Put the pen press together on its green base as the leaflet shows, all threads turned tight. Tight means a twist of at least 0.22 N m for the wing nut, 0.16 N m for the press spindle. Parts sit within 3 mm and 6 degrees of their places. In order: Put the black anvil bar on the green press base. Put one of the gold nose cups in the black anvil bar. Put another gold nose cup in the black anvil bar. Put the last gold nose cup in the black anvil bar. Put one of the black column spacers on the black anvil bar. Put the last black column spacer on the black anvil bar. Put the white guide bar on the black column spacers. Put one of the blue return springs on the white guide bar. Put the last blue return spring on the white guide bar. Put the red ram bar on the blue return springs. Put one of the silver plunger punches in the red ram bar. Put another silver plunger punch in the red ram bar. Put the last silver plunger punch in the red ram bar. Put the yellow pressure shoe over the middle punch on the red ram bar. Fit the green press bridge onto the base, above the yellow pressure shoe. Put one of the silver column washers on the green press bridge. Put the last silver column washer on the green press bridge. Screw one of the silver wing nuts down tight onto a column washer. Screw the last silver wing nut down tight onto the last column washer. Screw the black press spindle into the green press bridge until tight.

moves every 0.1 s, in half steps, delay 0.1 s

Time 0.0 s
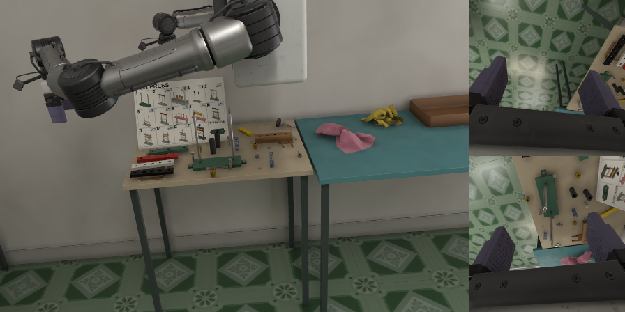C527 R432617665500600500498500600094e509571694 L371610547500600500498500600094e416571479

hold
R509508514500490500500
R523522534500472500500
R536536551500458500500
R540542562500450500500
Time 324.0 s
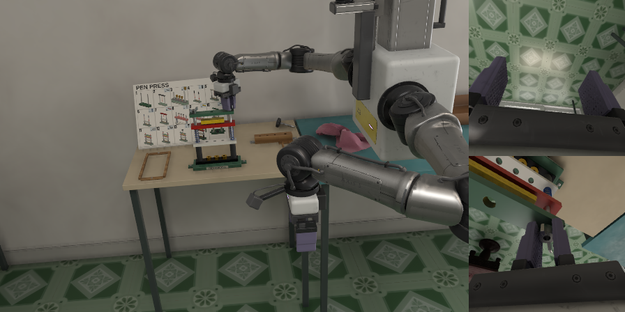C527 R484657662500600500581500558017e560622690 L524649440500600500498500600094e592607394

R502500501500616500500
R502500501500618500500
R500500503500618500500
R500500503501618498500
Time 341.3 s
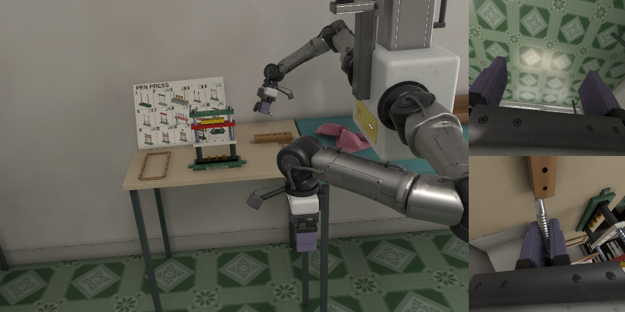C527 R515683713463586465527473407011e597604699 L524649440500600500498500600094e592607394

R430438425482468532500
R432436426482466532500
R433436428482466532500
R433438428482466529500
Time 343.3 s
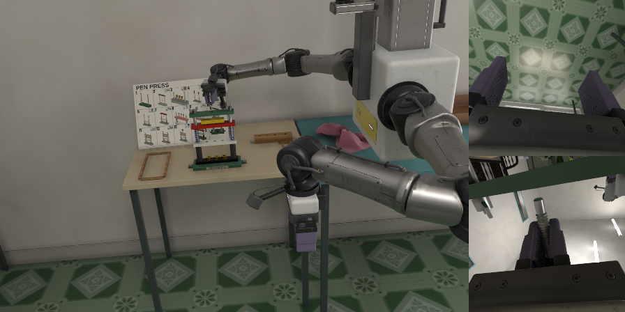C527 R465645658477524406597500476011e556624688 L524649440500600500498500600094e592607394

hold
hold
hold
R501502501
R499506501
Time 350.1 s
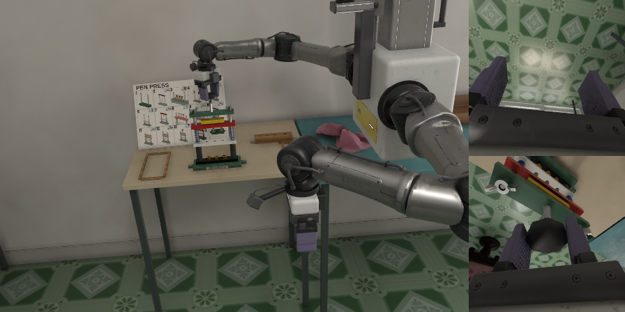C527 R466644661500600500569500572046e544607683 L524649440500600500498500600094e592607394

R498500499500594500500e498494499 Le500502500
R498500499500616500500
R498500499500622500500
R498500499500622500500
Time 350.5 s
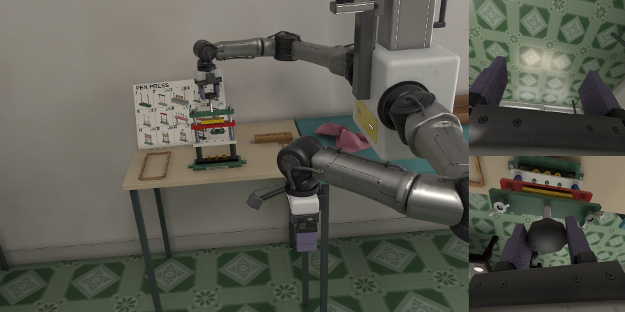C527 R466644661500600500597500525046e544606683 L524649440500600500498500600094e592607394

R498500499500622500500
R498500499500620500500
R498500499500620500500
R498500499500622500500e498494499 Le502500501
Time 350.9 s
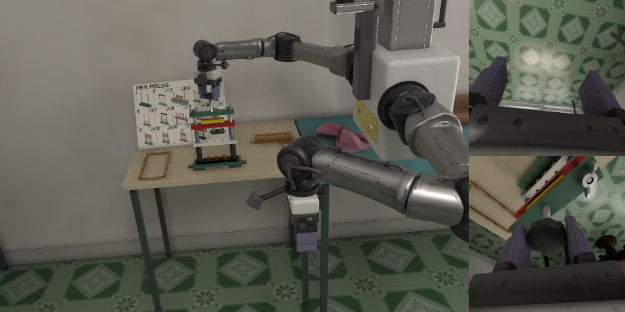C527 R466644661500600500574500432046e544607683 L524649440500600500498500600094e592607394

R497500500500622500500
R497500500500622500500
R497500500500622500500
R497500500500622500500
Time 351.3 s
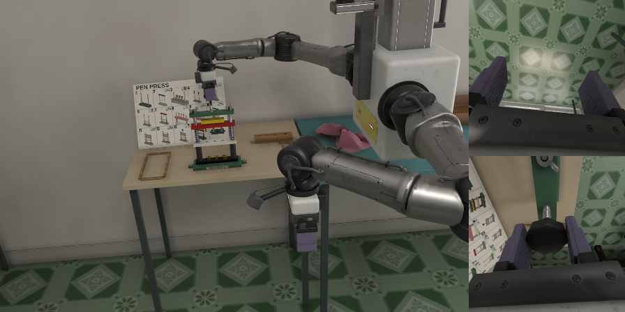C527 R466644661500600500494500400046e544607683 L524649440500600500498500600094e592607394

R497500500500620500500
R497500500501622501500
R497500500501622501500e499494499 Le501500501
R497500500500620500500
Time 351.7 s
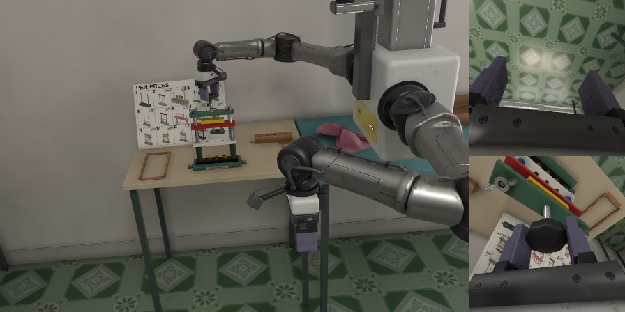C527 R466644661500600500419500441046e544607683 L524649440500600500498500600094e592607394

R497500500500622500500
R497500500500622500500
R497500500500622500500
R497500500500620500500
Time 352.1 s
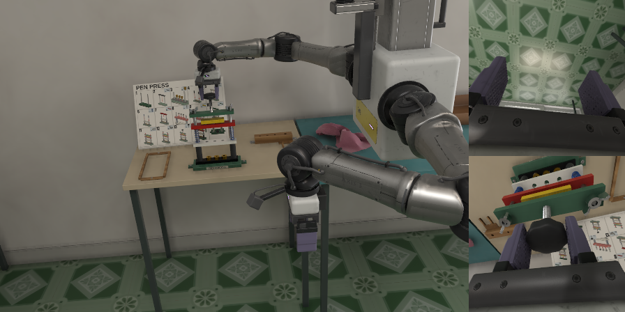C527 R466644661500600500401500515046e544607683 L524649440500600500498500600094e592607394

R497500500500614500510
R497500500500572500500
R497498500500528500500
hold
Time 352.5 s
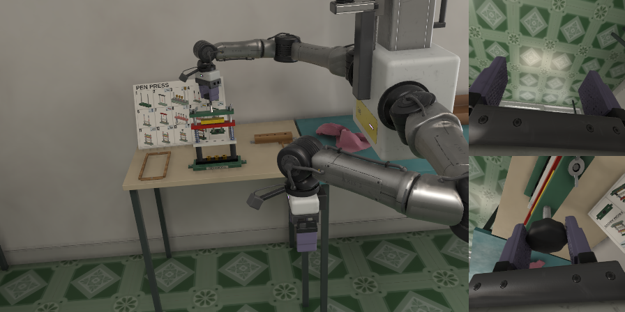C527 R466645661500600500437500577046e544608683 L524649440500600500498500600094e592607394

hold
R500500500
R503502500500492500500e501492501 Le501500501
R503502500500454500500
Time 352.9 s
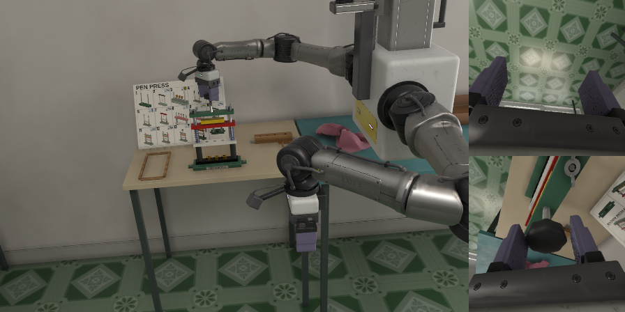C527 R466644661500600500439500579056e544608683 L524649440500600500498500600094e592607394

R500500500500410500500
R499500501500388500500
R500500500500384500500
R500500500500386500500
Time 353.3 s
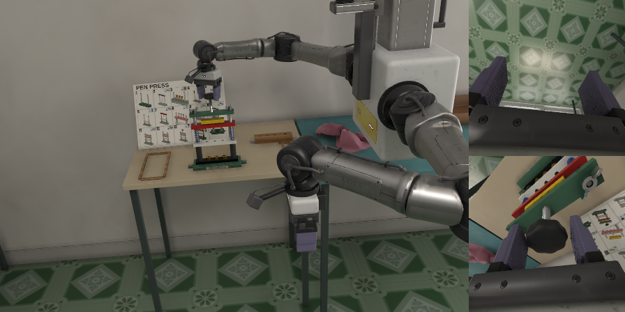C527 R466644661500600500403500526056e544607683 L524649440500600500498500600094e592607394

R500500500500386500500
R500500500500384500500
R500500500500384500500e500494500 Le501500501
R500500500500386500500
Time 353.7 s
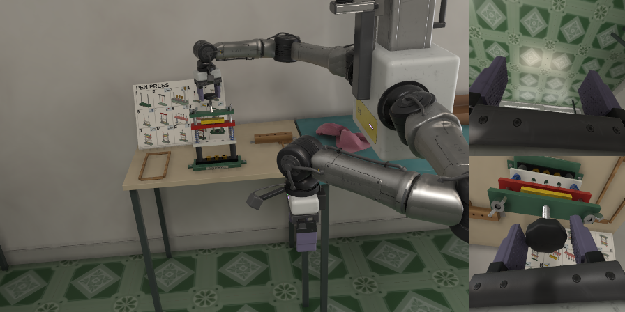C527 R466644661500600500417500445056e544607683 L524649440500600500498500600094e592607394

R500498500500386500500
R500500500500384500500
R500500500500384500500
R500500500500384500500
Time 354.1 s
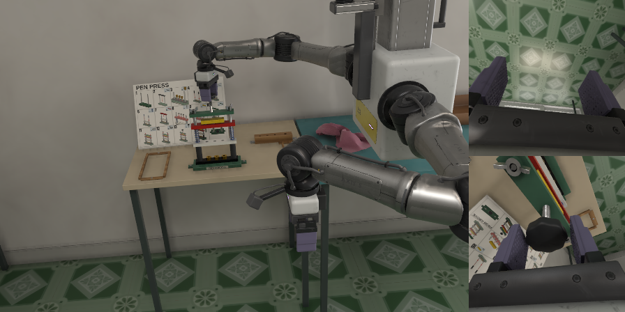C527 R466644661500600500486500401056e544607683 L524649440500600500498500600094e592607394

R500500500500384500500
R500500500500384500500e500494500 Le501500501
R500500500500386500500
R500500500500386500500
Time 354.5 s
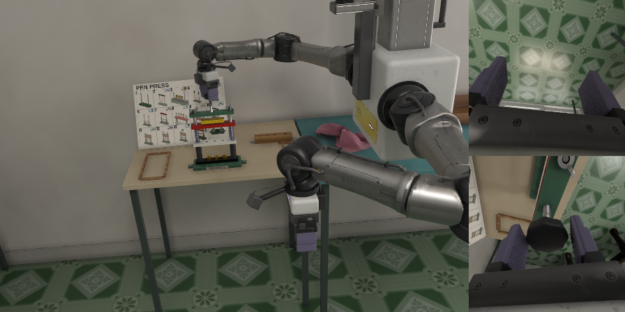C527 R466644661500600500565500424056e544606683 L524649440500600500498500600094e592607394

R500502500500384500500
R500500500500384500500
R500500500500386500500
R500500500499386499500
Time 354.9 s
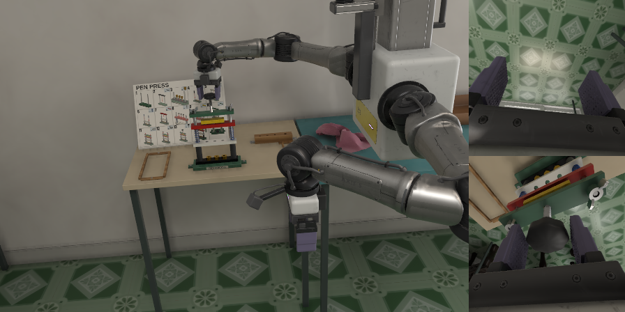C527 R466644661500600500599500488056e544607683 L524649440500600500498500600094e592607394

R500500500499384499500e499494499 Le501500501
R500500500500384500500
R499498502502386501500
R500500500500386500500
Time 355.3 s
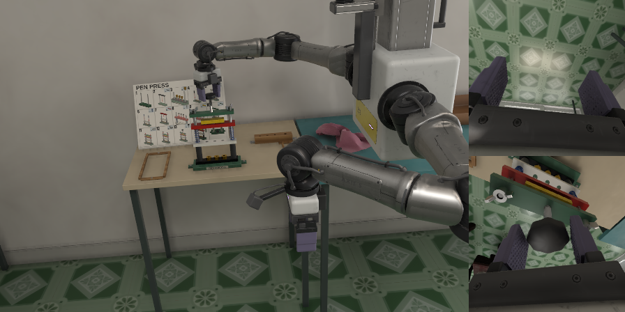C527 R466644661500600500568500574056e544607683 L524649440500600500498500600094e592607394

R500500500500392500460
R500500500500430500460
R500500500500474500460
hold
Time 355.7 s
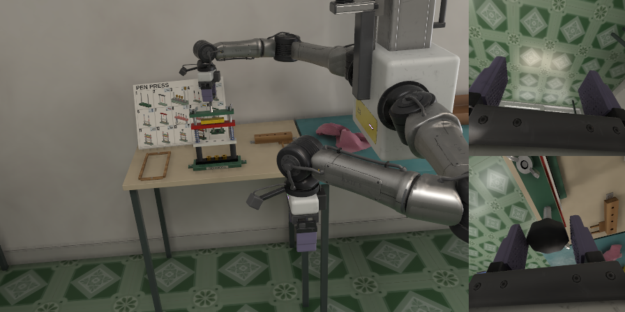C527 R466644661500600500512500599055e544607683 L524649440500600500498500600094e592607394

R500500500500502500460
R500500500500502500490
R500500500500500500490
R500500500500500500490
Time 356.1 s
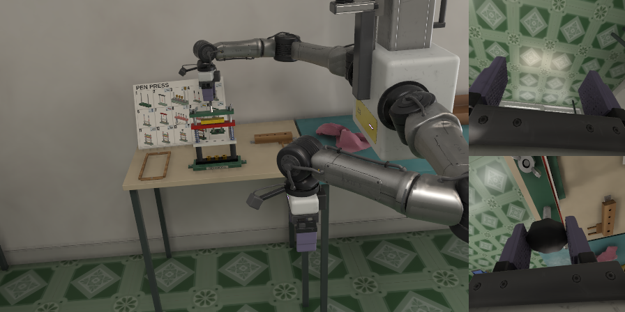C527 R466644661500600500512500599046e544607683 L524649440500600500498500600094e592607394

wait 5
R500500500500546500500
R500500500500594500500
R500500500500614500500e499496499
R498500499500614500500
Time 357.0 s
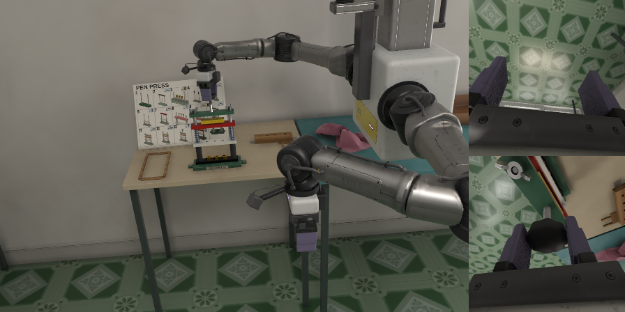C527 R466644661500600500544500590046e544607683 L524649440500600500498500600094e592607394

R498500499500616500500
R498500499500616500500
R498500499500616500500
R498500499500614500500e498496499 Le500502500
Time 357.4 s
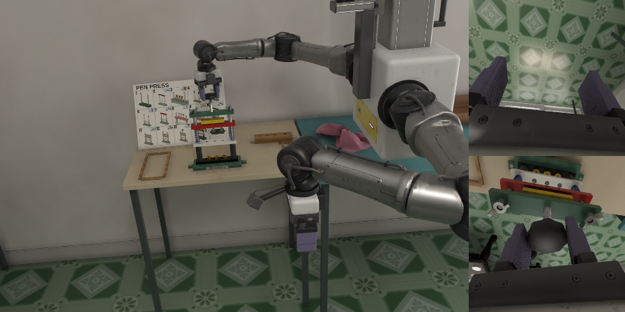C527 R466645661500600500596500527046e544607683 L524649440500600500498500600094e592607394

R498500499500614500500
R498500499500616500500
R497500497500616500500
R497500497500616500500
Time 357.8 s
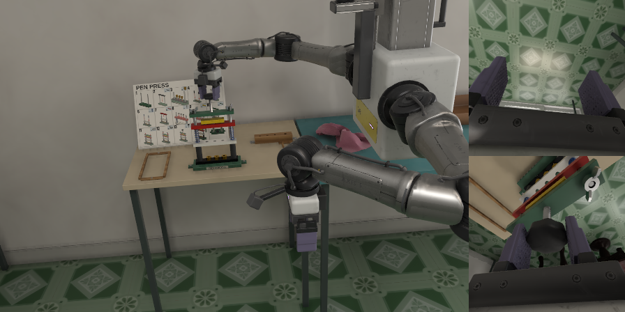C527 R466645661500600500578500437046e545607683 L524649440500600500498500600094e592607394

R497500497500616500500
R496500499500616500500e498494499 Le500502500
R496500499500614500500
R496500499500614500500
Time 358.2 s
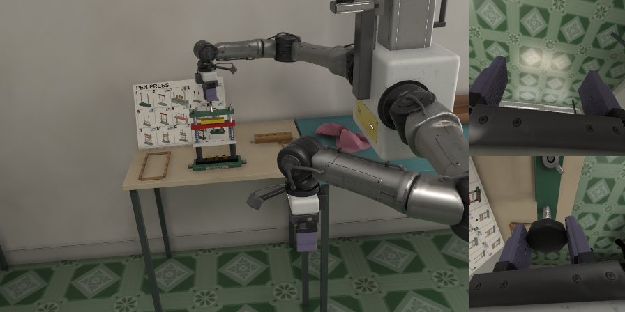C527 R466645661500600500504500400046e544607683 L525649440500600500498500600094e592607394

R496500499500616500500
R496500499501616501500
R497500500501616501500
R496500502500616500500
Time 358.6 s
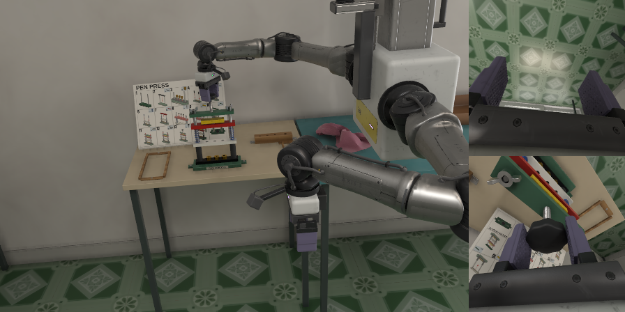C527 R466645661500600500428500430046e544607683 L524649440500600500498500600094e592607394

R496500502500616500500e499496501
R496500502501616501500
R497500500501614501500
R499500501500616500500
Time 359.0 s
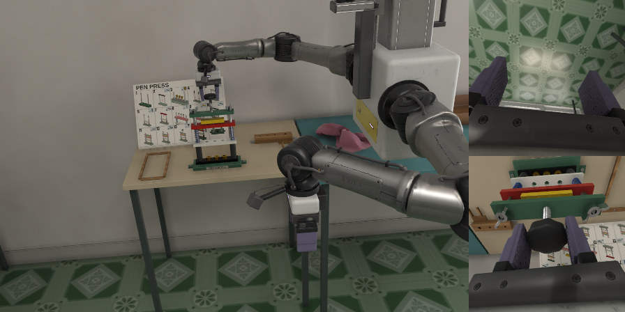C527 R466645661500600500400500508046e544607683 L524649440500600500498500600094e592607394

R499500501500616500500
R499500501500608500510
R499500501500568500500
R499500501500526500500
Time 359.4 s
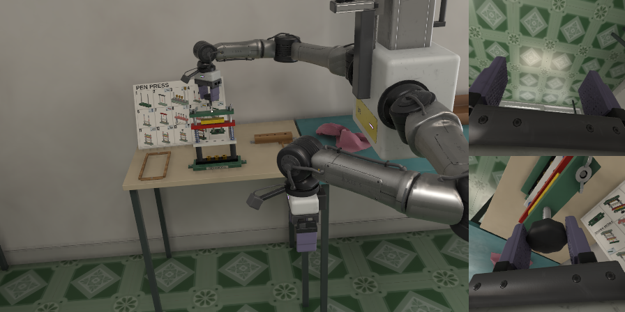C527 R466645661500600500435500576046e544608683 L524649440500600500498500600094e592607394

hold
hold
hold
R501500498500492500500
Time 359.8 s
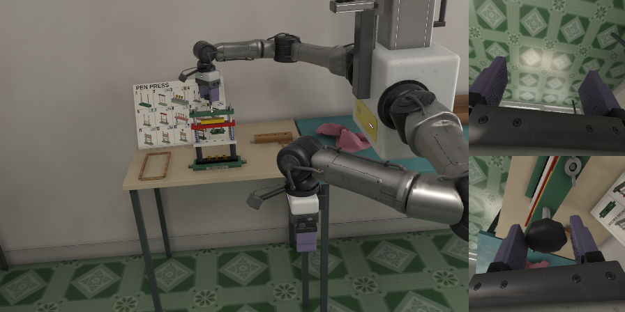C527 R466645661500600500439500579056e544608683 L524649440500600500498500600094e592607394

R501500498500452500500e500492500 Le500502500
R500500500500410500500
R499500501500390500500
R500500500500386500500
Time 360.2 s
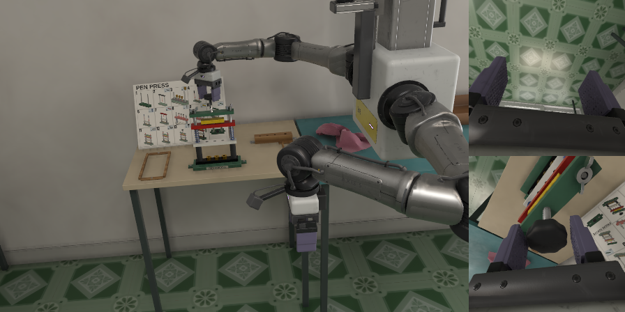C527 R466645661500600500416500555056e544607683 L524649440500600500498500600094e592607394

R500500500500384500500
R500500500500384500500
R500500500500384500500
R500500500500384500500e500494500 Le500502500
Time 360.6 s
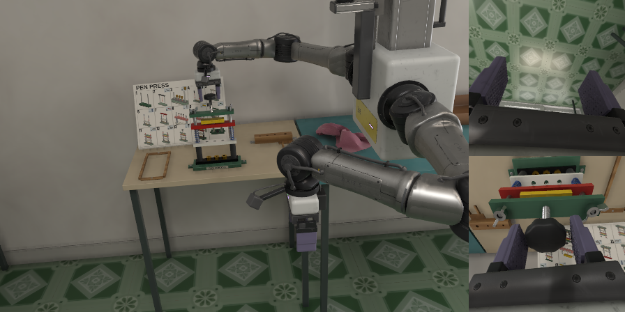C527 R466645661500600500407500464056e544608683 L524649440500600500498500600094e592607394

R500500500500384500500
R500500500500386500500
R500500500500386500500
R500500500500386500500
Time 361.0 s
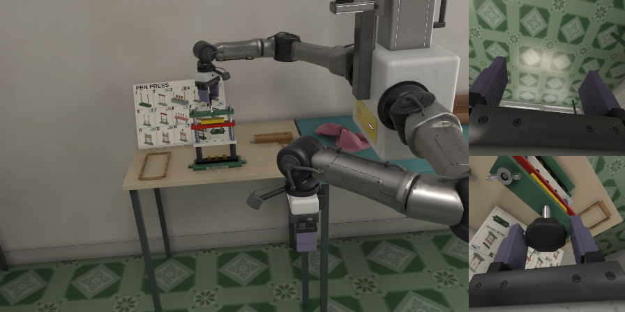C527 R466645661500600500465500406056e544607683 L524649440500600500498500600094e592607394

R500500500500384500500
R500500500500384500500
R500500500500386500500e500494500 Le501500501
R500500500499386499500
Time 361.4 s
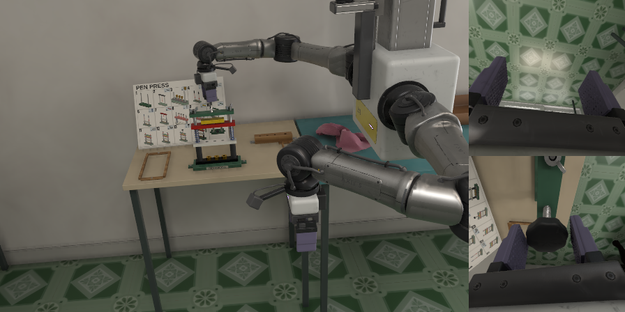C527 R466645661500600500547500412056e544607683 L524649440500600500498500600094e592607394

R500500500499384499500
R500500500500384500500
R500500500500384500500
R500500500500384500500
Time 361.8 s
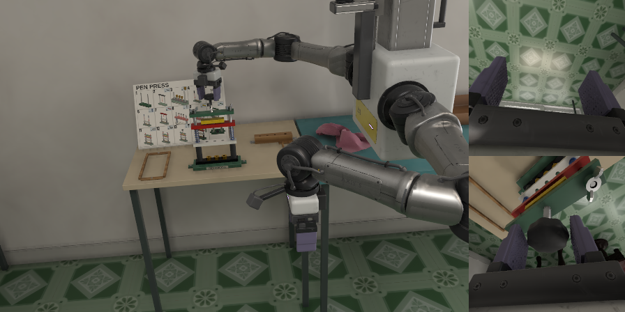C527 R466645661500600500594500467056e544607683 L524649440500600500498500600094e592607394

R500500500500386500500
R500500500500386500500e500494500 Le501500501
R500500500500384500500
R500500500500384500500
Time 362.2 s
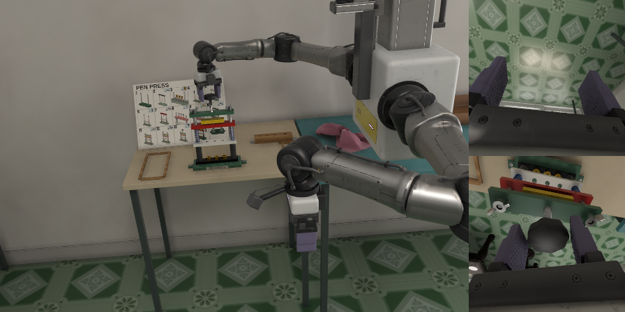C527 R466645661500600500582500558056e544607683 L524649440500600500498500600094e592607394

R500500500500386500500
R500500500500394500460
R500500500500432500460
R500500500501474499460
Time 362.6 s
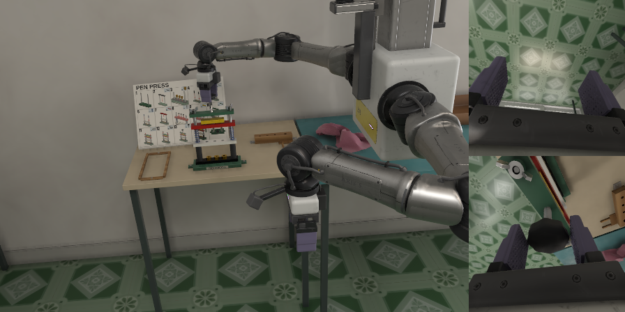C527 R466645661500600500517500599056e544607683 L524649440500600500498500600094e592607394

hold
R500500500500500500460
R500500500499500502490
R500500500500500500490
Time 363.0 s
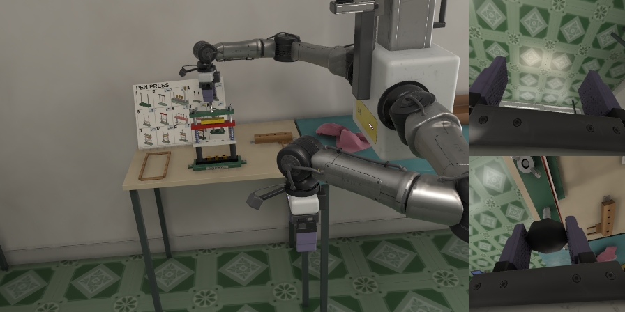C527 R466645661500600501512499599046e544607683 L524649440500600500498500600094e592607394

R498500499498500499490
hold
hold
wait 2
R500500500499548502500
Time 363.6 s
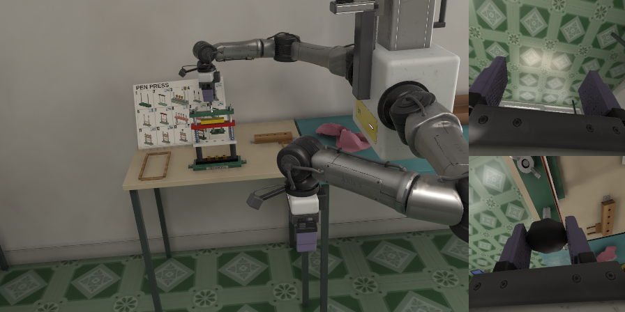C527 R466645661501600501512499599046e544607683 L524649440500600500498500600094e592607394

R500500500499594502500
R498500499499614502500e502494501 Le502500501
R499500499500616500500
R498500499500616500500
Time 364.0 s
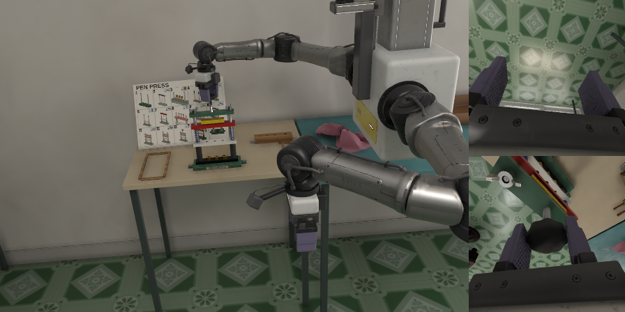C527 R466645661500600500562499579046e544607683 L524649440500600500498500600094e592607394

R498500499502614501500
R498500499502614501500
R498500499502616501500
R498500499500616503500
